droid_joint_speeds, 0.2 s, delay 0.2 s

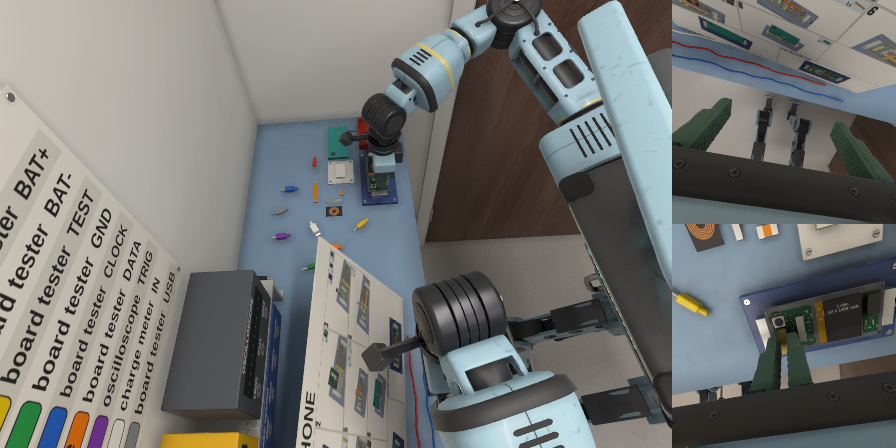R joints -5 121 25 108 109 -67 34, 472 -405 51, 0 0 -100, -4 -100 0, 9. L joints 147 25 -88 99 -66 98 -103, 461 77 217, 0 0 -100, 0 -100 0, 110. Torso joints 327. Base. Camera 555 204 796, 5 -55 -83, -99 5 -9

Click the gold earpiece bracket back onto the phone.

[-0.03, 0.00, -0.01, 0.00, -0.01, 0.03, 0.00, 1.00, 0.00, 0.00, 0.00, -0.01, 0.00, 0.00, 0.00, 0.00, 0.000, 0.000, 0.000, 0.00]
